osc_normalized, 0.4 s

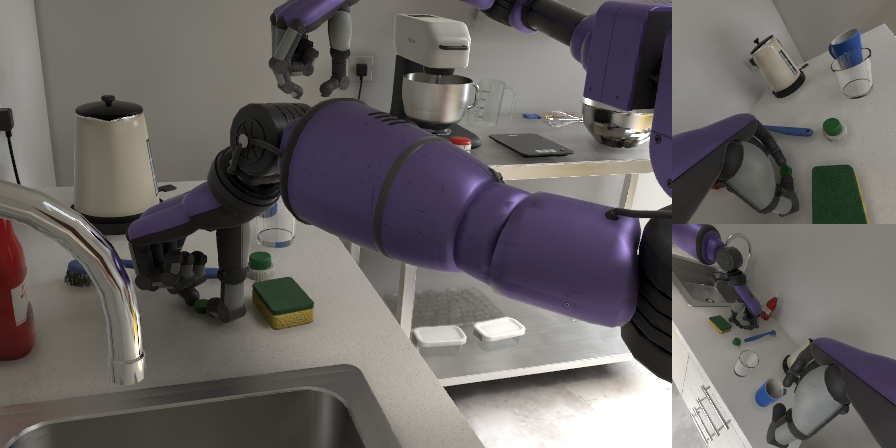R 649 -593 235, 3 1 -100, 94 34 3, 23, tips 29 47 196, 29 117 198, 11 76 129, -17 70 116, -37 68 104. L 904 -198 2, 2 -3 -100, -64 76 -4, 7, tips 29 -58 195, 30 -107 197, 11 -75 118, -17 -71 106, -37 -70 96. Camera 964 671 491, -27 -89 -38, -96 27 4

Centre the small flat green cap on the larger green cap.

[0.000, 0.000, 0.000, 0.000, 0.000, 0.000, 0.72, 0.000, 0.000, 0.000, 0.000, 0.000, 0.000, 0.000, 0.000, 0.000, 0.000, 0.000, 0.000, 0.000, 0.000, 0.000, -0.033, -0.035, 0.207, -0.001, 0.001, 0.029, 0.95, 0.000, -0.009, 0.000, 0.004, 0.009, 0.003, 0.000, -0.016, -0.024, -0.004, -0.011, -0.024, -0.008, -0.009, -0.024]
